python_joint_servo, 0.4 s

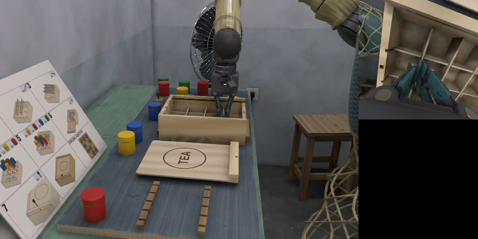R joints 130 34 38 129 -77 -52 3, 563 -142 63, 0 -1 -100, 95 -31 1, 3. Torso joints 596. Base. Camera 857 827 469, -14 -91 -38, -99 16 -1
arm.servo_j([2.273, 0.602, 0.669, 2.248, -1.344, -0.902, 0.048])
arm.gripper.move(0.003)
torso.move(0.596)
base.move(0.000, 0.000, 0.000)

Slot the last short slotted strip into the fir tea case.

arm.servo_j([2.271, 0.607, 0.668, 2.249, -1.346, -0.896, 0.046])
arm.gripper.move(0.014)
